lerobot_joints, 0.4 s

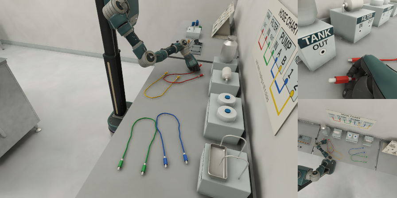R joints 36 7 -63 81 -13 -92 133, 597 35 5, 49 23 -84, 41 -91 -1, 0, tips 16 41 105, 20 49 108, 7 46 62, -10 43 55, -22 42 51. Torso joints 774. Base. Camera 622 -1171 687, -25 73 -64, 95 32 -2
{"j1.pos": 36.4, "j2.pos": 6.8, "j3.pos": -62.6, "j4.pos": 81.5, "j5.pos": -12.9, "j6.pos": -91.6, "j7.pos": 133.4, "grip.pos": 0, "thumb_x.pos": 15.7, "thumb_y.pos": 40.6, "thumb_z.pos": 105.5, "index_x.pos": 19.8, "index_y.pos": 49.5, "index_z.pos": 107.6, "middle_x.pos": 6.6, "middle_y.pos": 45.6, "middle_z.pos": 62.2, "ring_x.pos": -9.9, "ring_y.pos": 43.5, "ring_z.pos": 55.4, "little_x.pos": -21.8, "little_y.pos": 41.9, "little_z.pos": 50.5, "t1.pos": 774.0, "forward.pos": 0.0, "left.pos": 0.0, "turn_left.pos": 0.0}

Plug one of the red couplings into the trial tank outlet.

{"j1.pos": 36.4, "j2.pos": 7.8, "j3.pos": -63.0, "j4.pos": 81.5, "j5.pos": -11.4, "j6.pos": -89.2, "j7.pos": 130.5, "grip.pos": 0, "thumb_x.pos": 17.7, "thumb_y.pos": 42.6, "thumb_z.pos": 103.5, "index_x.pos": 19.8, "index_y.pos": 48.5, "index_z.pos": 104.6, "middle_x.pos": 6.6, "middle_y.pos": 44.6, "middle_z.pos": 65.2, "ring_x.pos": -9.9, "ring_y.pos": 42.4, "ring_z.pos": 57.4, "little_x.pos": -21.8, "little_y.pos": 40.9, "little_z.pos": 51.5, "t1.pos": 774.0, "forward.pos": 0.0, "left.pos": 0.0, "turn_left.pos": 0.0}
